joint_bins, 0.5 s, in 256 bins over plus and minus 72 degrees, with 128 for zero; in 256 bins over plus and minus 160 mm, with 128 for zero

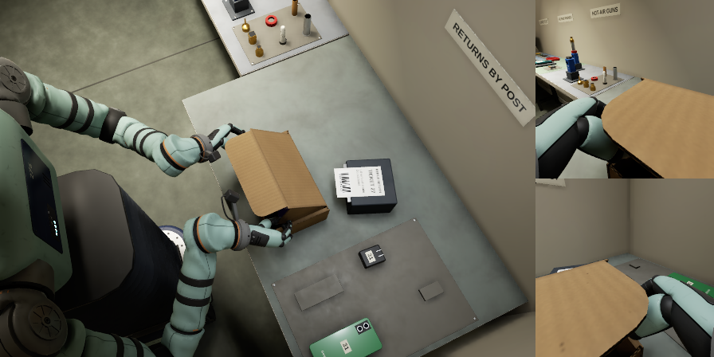R joints 29 26 -33 120 22 -106 147, 523 -136 101, 58 42 -70, 59 -81 0, 1, tips 14 32 104, 18 47 106, 3 43 104. L joints 30 11 -39 115 15 -123 159, 503 79 99, 63 -33 -71, -46 -89 0, 9, tips 12 -28 105, 19 -52 107, 4 -47 104. Torso joints 241. Base. Camera 426 -387 1019, 10 37 -92, 94 -33 -3

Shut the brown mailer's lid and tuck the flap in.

128 128 128 128 128 128 128 0 128 128 128 128 128 128 128 128 128 126 128 127 132 128 125 129 60 129 129 129 127 128 127 128 126 129 128 128 128 128
